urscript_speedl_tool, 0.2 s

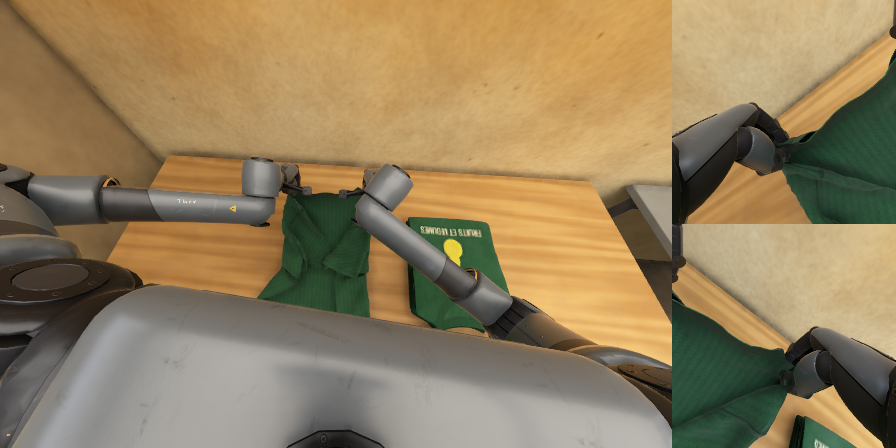R 93 544 376, -1 100 0, 8 0 100, 0, tips 16 50 119, 25 58 124, 6 59 125, -13 52 121. L -126 547 397, -1 100 0, -7 0 -100, 0, tips 16 -47 120, 25 -59 124, 6 -58 124, -13 -53 121. Base. Head 9 62. Camera 732, 0 88 47, 100 0 0

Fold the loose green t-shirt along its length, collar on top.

speedl(in_tool([0.004, 0.097, -0.007, 0.09, 0.00, 0.00]), a=5) # right
rq_move(255) # right
set_thumb([0.000, 0.000, 0.000]) # right
set_index([0.000, 0.000, 0.000]) # right
set_middle([0.000, 0.000, 0.000]) # right
set_ring([0.000, 0.000, 0.000]) # right
speedl(in_tool([-0.004, -0.099, -0.012, -0.08, 0.00, 0.00]), a=5) # left
rq_move(255) # left
set_thumb([0.000, 0.000, 0.000]) # left
set_index([0.000, 0.000, 0.000]) # left
set_middle([0.000, 0.000, 0.000]) # left
set_ring([0.000, 0.000, 0.000]) # left
set_base([0.000, 0.000, 0.00])
set_head([0.00, 0.00])
